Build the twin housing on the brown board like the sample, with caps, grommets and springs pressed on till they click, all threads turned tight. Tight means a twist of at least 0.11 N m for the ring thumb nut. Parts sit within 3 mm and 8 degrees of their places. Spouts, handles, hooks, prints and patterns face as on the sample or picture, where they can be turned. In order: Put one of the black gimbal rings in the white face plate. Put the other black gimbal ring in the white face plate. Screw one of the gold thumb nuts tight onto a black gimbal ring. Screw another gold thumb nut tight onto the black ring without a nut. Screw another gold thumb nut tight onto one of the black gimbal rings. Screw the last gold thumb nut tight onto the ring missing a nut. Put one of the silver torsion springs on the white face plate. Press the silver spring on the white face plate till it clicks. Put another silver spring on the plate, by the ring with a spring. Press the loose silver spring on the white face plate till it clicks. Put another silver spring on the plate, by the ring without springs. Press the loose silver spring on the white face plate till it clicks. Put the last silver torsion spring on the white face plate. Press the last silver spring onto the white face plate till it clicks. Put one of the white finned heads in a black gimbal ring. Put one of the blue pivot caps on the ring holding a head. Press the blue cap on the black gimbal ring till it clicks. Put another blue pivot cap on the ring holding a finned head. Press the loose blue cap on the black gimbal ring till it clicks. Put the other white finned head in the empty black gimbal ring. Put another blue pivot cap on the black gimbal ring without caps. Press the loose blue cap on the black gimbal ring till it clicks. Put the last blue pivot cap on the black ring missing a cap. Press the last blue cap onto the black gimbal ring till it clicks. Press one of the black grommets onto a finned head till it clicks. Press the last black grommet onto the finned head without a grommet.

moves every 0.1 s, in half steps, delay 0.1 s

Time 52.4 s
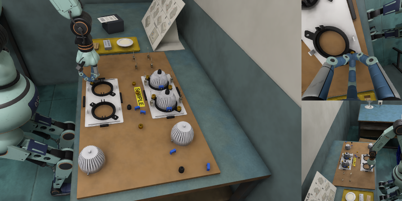C544 R438650439500600500435500576000t500493647i507504646m495505646e392515432

R500514500500622500500t500511495i488494494m512492494
R498514499498620499500t500512494i487493493m513492493
R500514500499620502500t500513494i485493492m514491492
R500514500499620502500t500514493i484492491m515490491
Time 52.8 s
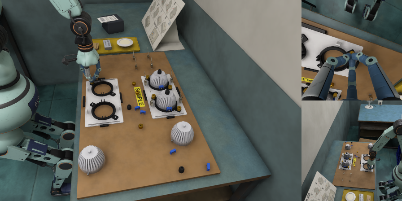C544 R438650439501600500508500600000t500493647i507503646m495504647e391515431

R500514500499622502500t500515492i483492490m516490490
R499514502500622500500t500516491i483491489m517489489
R499514502500622500500t500517491i482491489m518489488
R499514502500622500500t500518490i481491487m519488487
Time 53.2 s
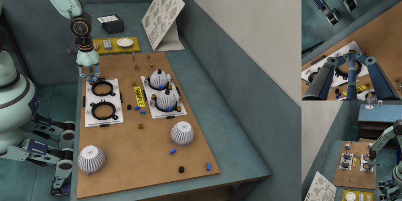C544 R438650439500600500583500556000t500492648i506502646m495503647e391515431

R499514502500622500500t500519489i480490486m520488486
R501514503500620500500t500520489i479489486m521488485
R501514503500622500500t500520488i479489485m522487484
R501514503500622500500
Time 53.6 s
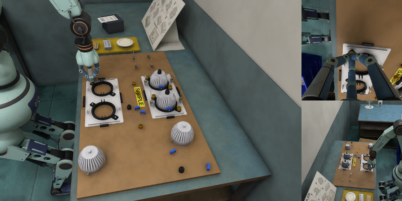C544 R438650439500600500595500470000t500493648i506502646m495503647e391515431

R502514501500620500500
R503514502500620500500
R503514502500620500500
R502514501500620500500
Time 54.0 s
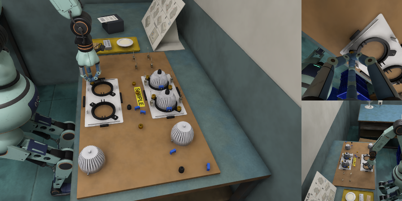C544 R438650439500600500525500403000t500493648i506502646m495503647e392515432

R502514501500620500500
R503514499498622499500
R503514499498622499500
R503514499498622499500
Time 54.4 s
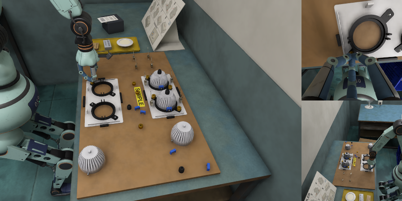C544 R438650439500600500440500420000t500493647i506502646m496503646e392515432

R501514498500614500500
R501514498500572500500
hold
hold
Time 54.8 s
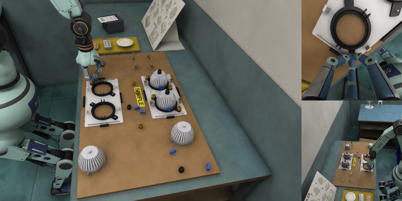C544 R438650439500600500408500461000t500493648i506502646m496503646e392515431

hold
R501504498
R501496498500494500500
R501494498500454500500
R498496499500408500500t500519489m521487484
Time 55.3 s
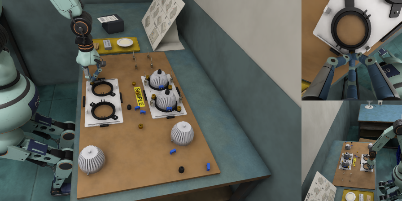C544 R438650439500600500411500455000t500494647i506502647m496503647e391515431

R500498500500386500500
R500500500500384500500
R500500500500384500500
R500500500502380501500
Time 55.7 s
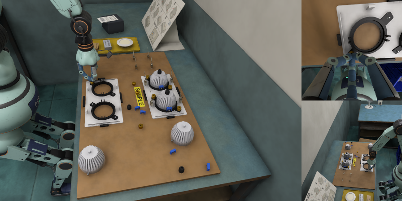C544 R438649439500600500485500401000t500494647i506502647m496503647e391514431

R500500500502380501500
R500500500500382500500t500513493i485493491m514491490
R500500500500382500500t500506497i495498497m505496497
R500500500502382501500t500505497i496498497m504496497
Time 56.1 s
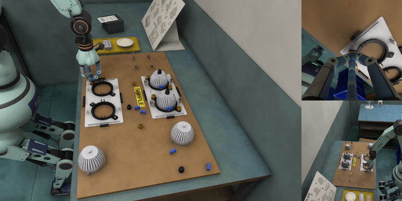C544 R438649439500600500560500420000t500493647i506503647m495504647e391514431

R500500500502382501500t500505497
R500500500500382500500t500505497i495497497
R500500500500380500500
R500500500502380501500
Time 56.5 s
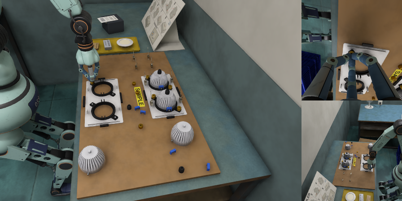C544 R438649439500600500600500496000t500493647i508503647m495504647e391514431

R500500500502382501500m504496497
R500502500500382500500
R500502500500382500500t500505497
R500500500500382500500
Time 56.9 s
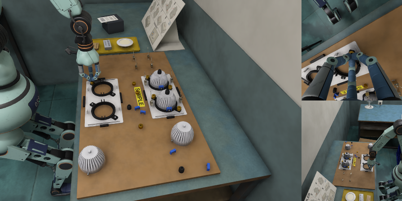C544 R438649439500600500565500576000t500493647i508503647m495504647e391514431

R500500500500382500500
R500500500502382501500m504497497
R500500500502382501500
R500500500500382500500
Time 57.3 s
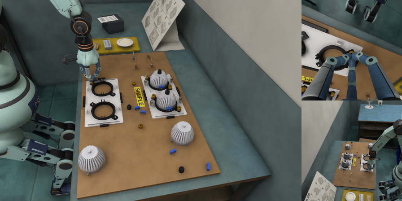C544 R438649439500600500470500595000t500493647i507503647m494504647e391514431

R500500500500382500500
R500500500500380500500
R500500500500380500500
R500502500500390500500
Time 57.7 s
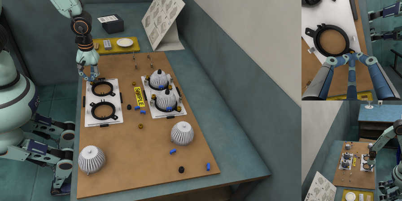C544 R438649439500600500412500547000t500493647i507503647m494504646e391514431

R500510500500432500500
R500518500500486500500
R500514500500546500500
R500512500500594500500t500509496i491496496m509494496
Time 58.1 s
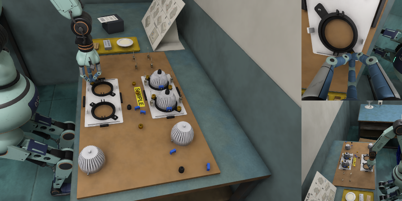C544 R438650439500600500401500514000t500492647i507502646m494504646e392515432

R500512500500614500500t500510495i489495495m510494495
R500512500500620500500t500511495i488495494m511492494
R500512500500622500500t500512494i486495493m512491493
R500514500500622500500t500513493i484496492m513490492
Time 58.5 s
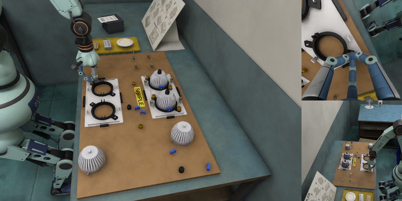C544 R438650439500600500454500589000t500492647i508500646m497506646e392515432

R498512499499622502500t500514493i484495492m512488492
R498512499499622502500t500515492i483494490m513487490
R497512501499622502500t500517492i481494490m514487490
R497512501500622500500t500517491i480494489m515487489
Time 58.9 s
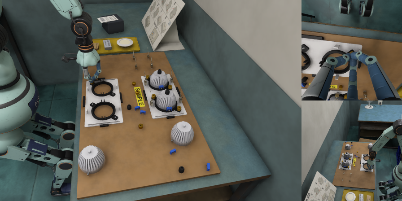C544 R438650439500600500541500591000t500493647i508499646m499506645e392515431

R497512501500622500500t500518490i479494488m515486488
R499512502500622500500t500519490i478493487m516486487
R500512504499622502500t500519489i477492486m517485486
R500512504499622502500t500519489
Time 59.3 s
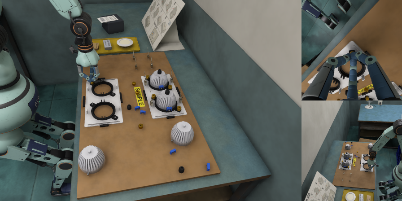C544 R438650439500600500594500535000t500494647i509499646m500505646e392515431

R501512503500620500500
R503512502499622497500
R503512502498620499500
R502514501500620500500
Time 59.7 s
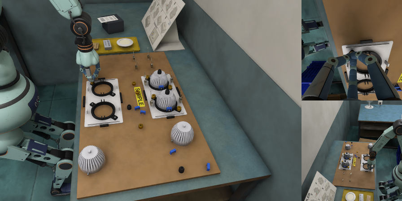C544 R438650439500600500586500450000t500494647i509498646m500505646e392515432

R503516499500622500500
R503520499498620499500
R504524500498622499500
R506526499498622499500
